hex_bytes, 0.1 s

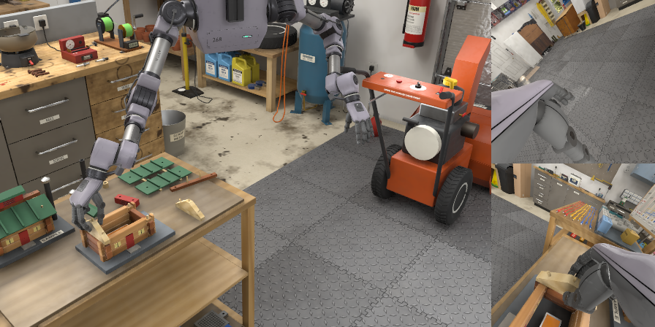R -462 883 1199, 15 98 -16, -68 -1 -73, 25, tips 14 27 124, 22 67 125, 5 67 125, -12 41 59, -28 39 53. L 441 906 1836, 0 100 0, -35 0 94, 96, tips 15 12 123, 26 -105 124, 5 -106 125, -16 -106 122, -40 -102 103. Base. Camera 1755, 0 49 87, 100 1 0

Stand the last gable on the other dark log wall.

80D7FD7C6800800800BEB8008008008008008008008008008027FA8148037F5824800800800800800800000800800800800800800800800800800800800800800800800800800
